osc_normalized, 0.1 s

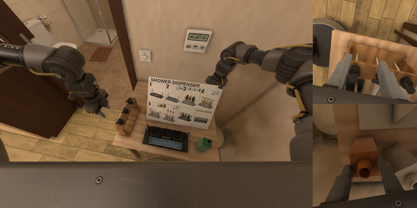R 611 -374 926, 0 0 -100, 1 100 0, 42. L 400 265 1011, 1 -1 -100, 98 -20 1, 43. Base. Head 0 56. Camera 121 0 1497, 56 0 -83, 0 -100 0

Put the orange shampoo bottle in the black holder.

[0.000, 0.000, 0.000, 0.000, 0.000, 0.000, 0.97, 0.000, 0.000, 0.000, 0.000, 0.000, 0.000, 0.22, 0.000, 0.000, 0.000, 0.000, 0.000]
